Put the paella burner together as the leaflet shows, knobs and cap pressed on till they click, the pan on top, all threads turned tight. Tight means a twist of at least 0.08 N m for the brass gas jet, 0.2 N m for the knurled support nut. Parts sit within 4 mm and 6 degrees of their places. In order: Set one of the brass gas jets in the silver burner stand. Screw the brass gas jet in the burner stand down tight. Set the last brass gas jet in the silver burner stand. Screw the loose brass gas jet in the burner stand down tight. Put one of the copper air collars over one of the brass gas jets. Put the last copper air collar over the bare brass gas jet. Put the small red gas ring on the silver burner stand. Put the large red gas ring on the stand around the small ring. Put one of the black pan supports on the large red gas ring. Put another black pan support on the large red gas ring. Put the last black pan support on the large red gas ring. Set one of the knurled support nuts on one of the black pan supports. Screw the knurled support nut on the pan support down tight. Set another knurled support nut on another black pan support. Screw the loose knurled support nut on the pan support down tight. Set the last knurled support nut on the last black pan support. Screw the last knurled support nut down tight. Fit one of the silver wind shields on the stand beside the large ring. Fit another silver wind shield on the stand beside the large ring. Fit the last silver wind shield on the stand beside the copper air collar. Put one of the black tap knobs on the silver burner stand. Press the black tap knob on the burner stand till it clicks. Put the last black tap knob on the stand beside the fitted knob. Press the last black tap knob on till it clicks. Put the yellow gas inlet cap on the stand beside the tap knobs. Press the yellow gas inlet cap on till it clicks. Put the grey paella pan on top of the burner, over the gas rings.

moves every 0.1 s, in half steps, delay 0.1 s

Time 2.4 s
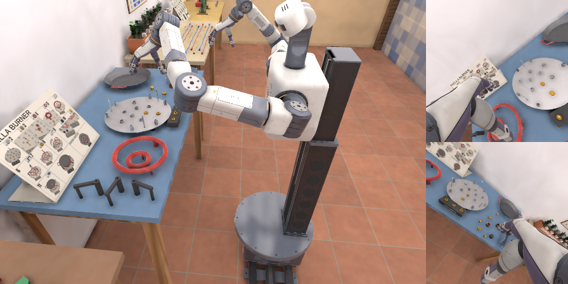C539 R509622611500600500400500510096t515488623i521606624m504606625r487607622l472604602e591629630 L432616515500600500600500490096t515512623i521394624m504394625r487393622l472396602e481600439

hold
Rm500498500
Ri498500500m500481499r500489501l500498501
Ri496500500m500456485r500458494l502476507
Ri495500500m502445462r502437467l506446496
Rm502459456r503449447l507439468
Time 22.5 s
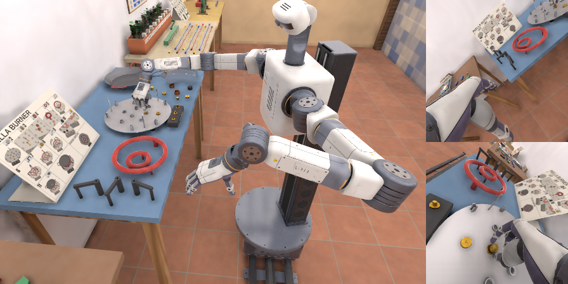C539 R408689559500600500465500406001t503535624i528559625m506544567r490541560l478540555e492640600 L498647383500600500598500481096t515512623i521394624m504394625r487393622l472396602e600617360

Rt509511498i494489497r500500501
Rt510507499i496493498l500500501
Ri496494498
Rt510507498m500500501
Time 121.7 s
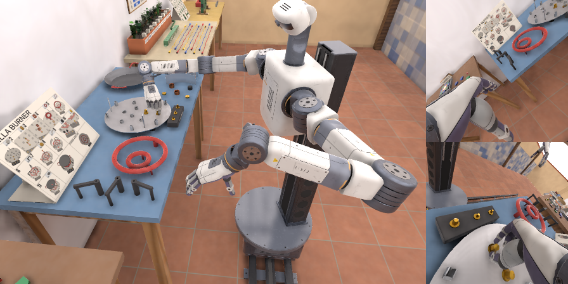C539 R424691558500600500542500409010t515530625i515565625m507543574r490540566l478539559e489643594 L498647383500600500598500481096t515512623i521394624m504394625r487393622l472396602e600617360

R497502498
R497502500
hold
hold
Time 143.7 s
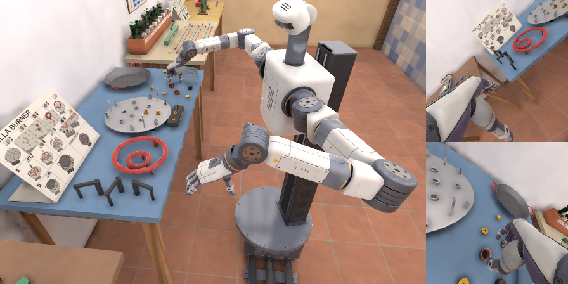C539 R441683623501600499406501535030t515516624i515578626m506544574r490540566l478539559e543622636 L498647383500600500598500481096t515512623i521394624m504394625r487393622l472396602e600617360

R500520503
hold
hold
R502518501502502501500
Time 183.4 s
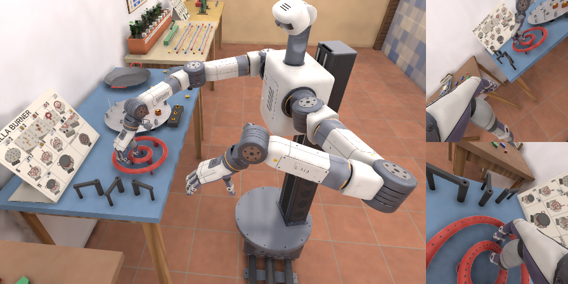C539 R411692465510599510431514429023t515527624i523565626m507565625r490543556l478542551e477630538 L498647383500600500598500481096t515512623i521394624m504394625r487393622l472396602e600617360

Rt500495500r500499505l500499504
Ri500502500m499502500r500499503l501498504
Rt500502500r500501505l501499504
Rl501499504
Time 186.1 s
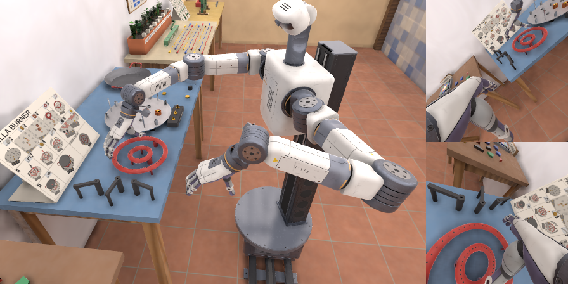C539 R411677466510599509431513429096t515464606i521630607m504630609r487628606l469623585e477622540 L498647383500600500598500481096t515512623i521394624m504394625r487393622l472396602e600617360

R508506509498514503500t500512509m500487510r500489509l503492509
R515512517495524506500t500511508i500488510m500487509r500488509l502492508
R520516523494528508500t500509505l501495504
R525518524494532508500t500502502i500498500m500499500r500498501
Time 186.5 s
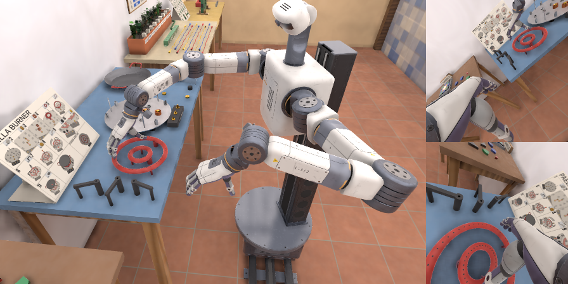C539 R414679468507600505421509440096t515476616i521617618m504616620r488616616l472614595e476620548 L498647383500600500598500481096t515512623i521394624m504394625r487393622l472396602e600617360

R523518523494532508500t500503502i500494502m500497501
R521518519494530508500t500496498i500499500m499500500e502482534
R518516516494524508500t500499500i500500501m500500501
R514510511496518505500t500502501i500503499m500501500
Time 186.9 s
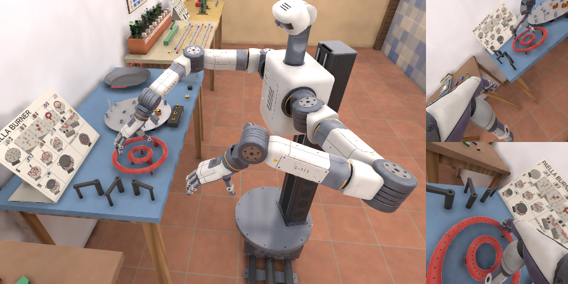C539 R418683472501600500410501456096t515476616i521615619m504615620r488616616l472613596e476617555 L498647383500600500598500481096t515512623i521394624m504394625r487393622l472396602e600617360

Rt500510504i500496502m500497501
Rt500500499i500499500m500500499
Rt500499499m500501500
hold
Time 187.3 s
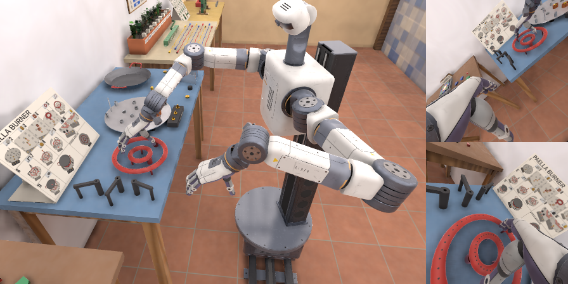C539 R419684473500600500408500460096t515480618i521613619m504614620r488616616l472613596e476617556 L498647383500600500598500481096t515512623i521394624m504394625r487393622l472396602e600617360

R500502500
R500518500i500501500
R501534498
R503544500
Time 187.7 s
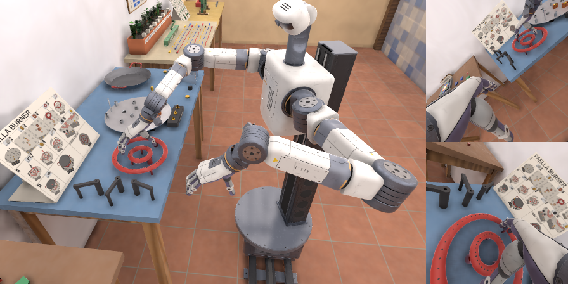C539 R419688472501600500408500460096t515479618i521615619m504616620r488616616l472613596e476619556 L498647383500600500598500481096t515512623i521394624m504394625r487393622l472396602e600617360

R500544500
R500536500
R500528500
R500514500
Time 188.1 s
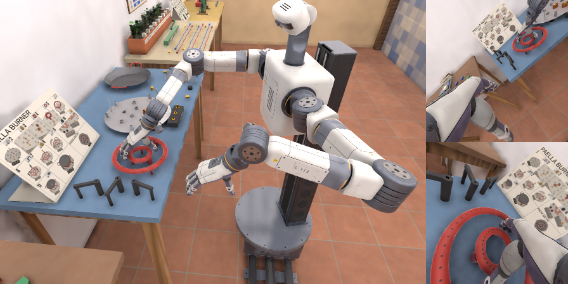C539 R419694472500600500408500460096t515479618i521615619m504616620r488616616l472613596e476623555 L498647383500600500598500481096t515512623i521394624m504394625r487393622l472396602e600617360

hold
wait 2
Rt500504503i500495503m500494503r500496503l500494505
hold
Rt500503502i500494503m500494503r500495503
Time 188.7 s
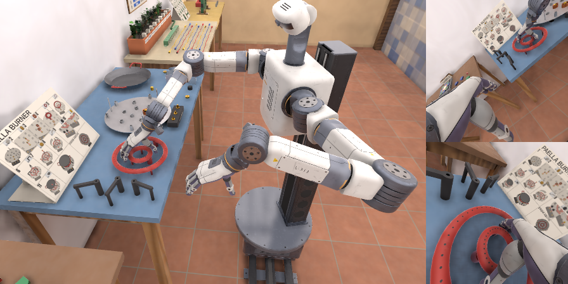C539 R419695472500600500408500460096t515481620i521612621m504611623r488613618l472609599e476624555 L498647383500600500598500481096t515512623i521394624m504394625r487393622l472396602e600617360

Rt500503502i500495503m500495503r500494503l500494504
Rt500504502i500495502m500495502r500495502l500494504
Rt500504502i500495502m500495501r500495502
Rt500502501i500499500m500495500r500496501l500497502
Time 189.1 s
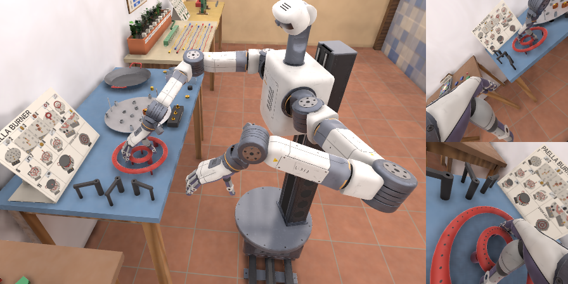C539 R419695472500600500408500460096t515484621i521607623m504605625r488606621l472602604e476624555 L498647383500600500598500481096t515512623i521394624m504394625r487393622l472396602e600617360

Rt500500499m500495500r500494500l500497502
Rm500494500l501497502
Ri500501500m500494500r500495500l501496502
Rt500498499m500494500r500495500l500496502
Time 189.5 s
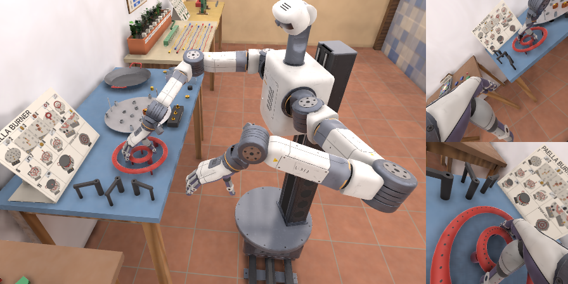C539 R419695472500600500408500460096t515484621i521609623m504598625r488600621l473597606e476624555 L498647383500600500598500481096t515512623i521394624m504394625r487393622l472396602e600617360

Rm500494500r500494500l500496502
Rt500510503i500493502m500497500r500499500l500502499
Rt500525505i500486504m500494501
Rt500537504i500481504m500491500
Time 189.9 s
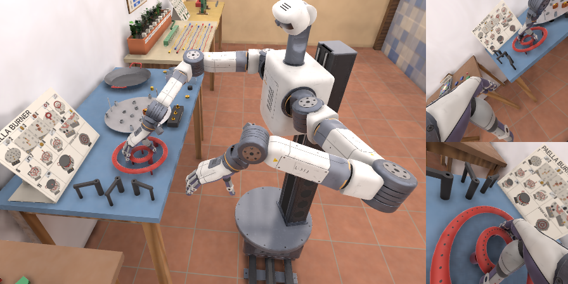C539 R419695472501600500408500460096t515487622i521605624m504596625r488597622l473596607e476624555 L498647383500600500598500481096t515512623i521394624m504394625r487393622l472396602e600617360

Rt500533504m500489500
Rt500531503i499480504m500485499r500494501l500501500
hold
hold
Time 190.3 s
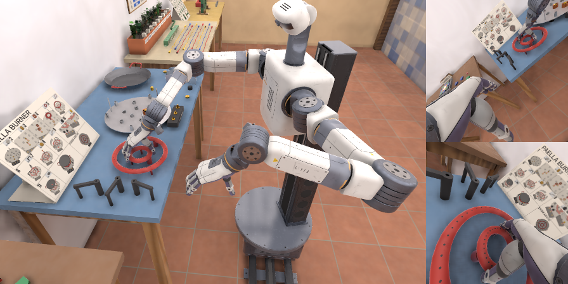C539 R419695472501600500408501460096t516489623i521605624m504597625r487596622l473597606e476624555 L498647383500600500598500481096t515512623i521394624m504394625r487393622l472396602e600617360

R502476501e500480503 Le500500500
R500446503e500466507
R497414508500498503500e501452516
R494398518e503448525
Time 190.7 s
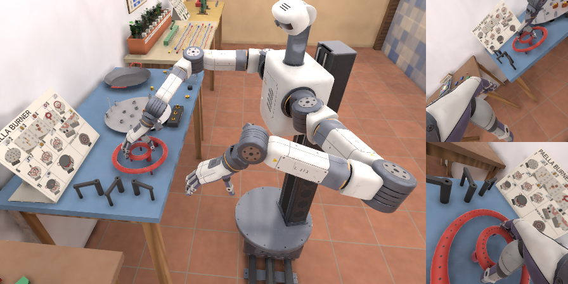C539 R419683473500600500409500459096t516489623i521605624m503597625r487596622l473597606e476618557 L498647383500600500598500481096t515512623i521394624m504394625r487393622l472396602e600617360

R488400542499496502500t498531502e506448545
R482416567500494500500
R476438587500492500500
R473454598500490500500
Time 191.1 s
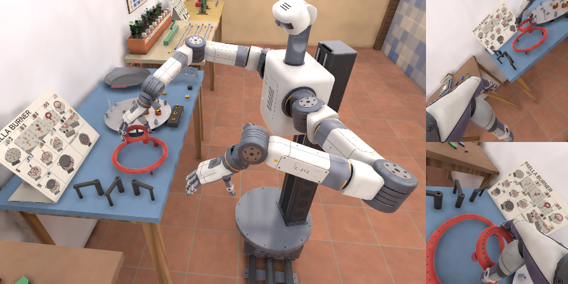C539 R416669485500600500410500456096t516489623i521605624m503597625r487595622l473597606e478610568 L498647383500600500598500481096t515512623i521394624m504394625r487393622l472396602e600617360

R472470602500490500500e519494580
R471478604500490500500t497530502i498480505m501485500r501496500e521498574
R471482604500490500500e524504571
R472484607500490500500e523508565
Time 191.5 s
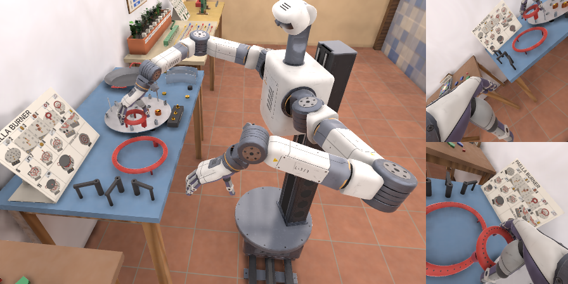C539 R410664506500600500413500450096t516489623i521607624m503597625r487595622l473597606e483610584 L498647383500600500598500481096t515512623i521394624m504394625r487393622l472396602e600617360

R473484605500490500500t497530502i498476505r502498500e524506558
R473484605500492500500
R471482604500492500500
R471484604500490500500
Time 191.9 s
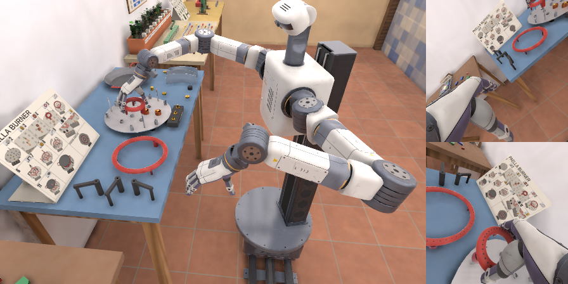C539 R404660531500600500417500444096t515489623i522606624m503597625r488596622l473597606e488612595 L498647383500600500598500481096t515512623i521394624m504394625r487393622l472396602e600618360

R473490605502490501500
R473500605502490501500e514514528
R472518602500490500500e511518521
R475538592500492500500e505526514
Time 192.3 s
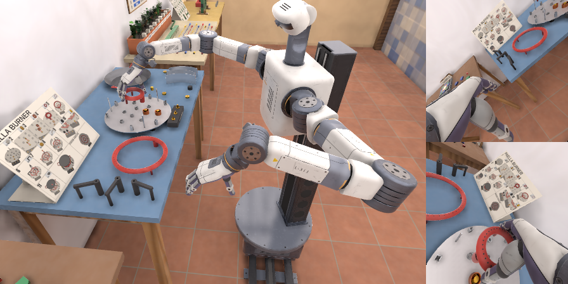C539 R400661549499600500421499439096t515489623i522606624m503597625r488596622l473597606e491615601 L498647383500600500598500481096t515512623i521394624m504394625r487393622l472396602e600617360

R482566567500494500500t498529502e506536509
R490580540502496501500e499536504
R497574518
R498550506
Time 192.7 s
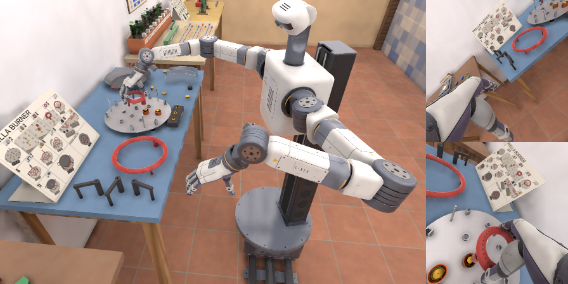C539 R397676559499600500423500436096t515489623i522606624m503597625r488596622l473597606e492623602 L498647383500600500598500481096t515512623i521394624m504394625r487393622l472396602e600617360

R500524500
hold
hold
hold
hold
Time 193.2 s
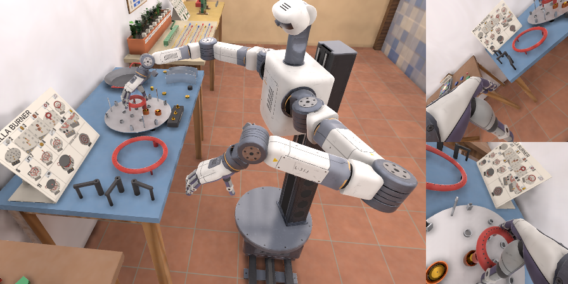C539 R397679559499600500423499436096t515489623i522606624m503597625r488596622l473597606e492624602 L498647383500600500598500481096t515512623i521394624m504394625r487393622l472396602e600617360

R501498498496500492500t498528503i497477505m502485500r501497501
R500496500494502485500
R500498500492502484500r501496500
R500498500494502488500
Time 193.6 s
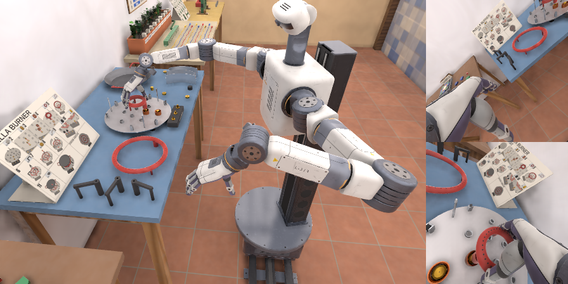C539 R397679559508600496423503437096t514487622i521606624m504595626r488594622l473597606e490625599 L498647383500600500598500481096t515512623i521394624m504394625r487393622l472396602e600617360

R500498500496500492500t499529503i497478504m502488499
R501496498t500530503r501502500
hold
Rt500529503m501487500r501499500
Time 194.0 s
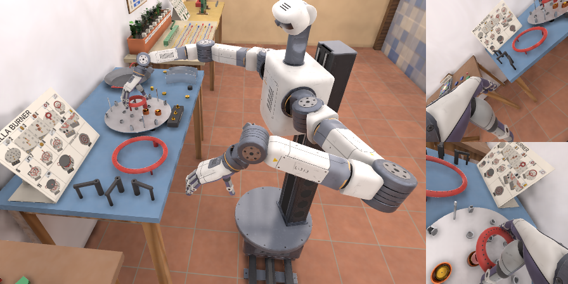C539 R397679559510599495423505437096t514488622i521605624m504596625r488596622l473597606e489625598 L498647383500600500598500481096t515512623i521394624m504394625r487393622l472396602e600617360

Rt500528503r501495501
R500500500502500501500
R500504500503502502500
R498508499
R500508500t500528503i497480504r500497500
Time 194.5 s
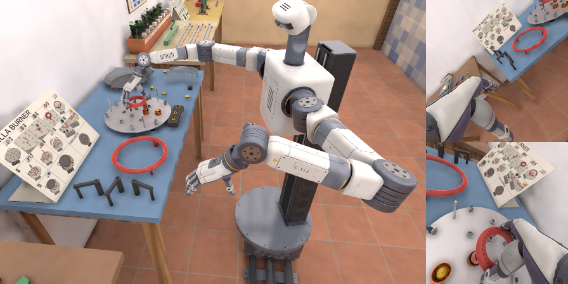C539 R397680559509599496422505437096t515488622i521604624m504596626r488595622l473597606e489625598 L498647383500600500598500481096t515512623i521394624m504394625r487393622l472396602e600617360

R500508500
R500508500
R500508500
R500506500
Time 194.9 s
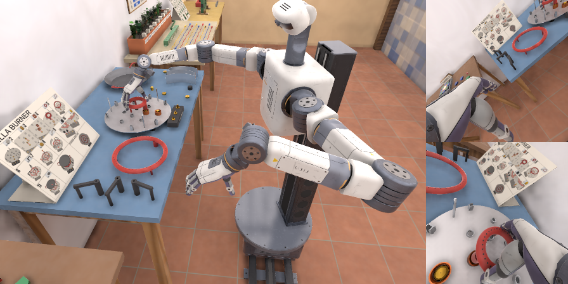C539 R397682559509599496422505437096t516488623i520605624m504596626r487595622l473597606e489627598 L498647383500600500598500481096t515512623i521394624m504394625r487393622l472396602e600617360

R500504500
R500504500
R501506498t498527503r501496500
R500508500
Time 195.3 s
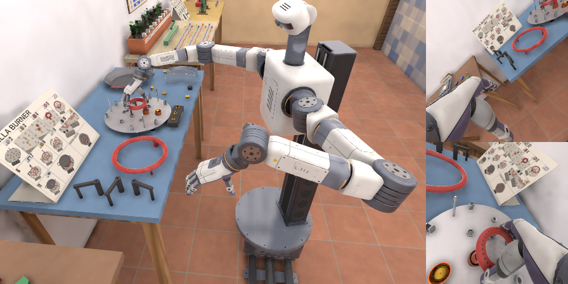C539 R397683559509599496422505437096t516488623i520604624m504596626r488595622l473597606e489627598 L498647383500600500598500481096t515512623i521394624m504394625r487393622l472396602e600617360

R500510500
R500510500r501499500
R501508498
R503508500
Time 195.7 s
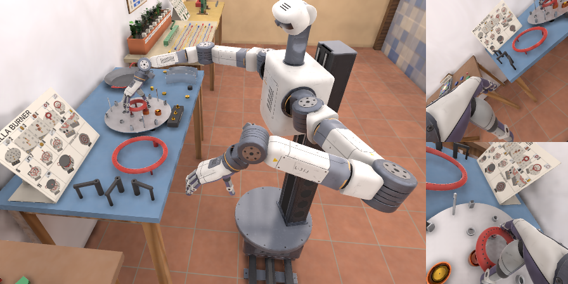C539 R397686559509599496422505437096t515488623i520604624m504596626r488595622l473597606e489628597 L498647383500600500598500481096t515512623i521394624m504394625r487393622l472396602e600617360

R500506500t498527503m502487500r500497501
hold
R500498500
hold
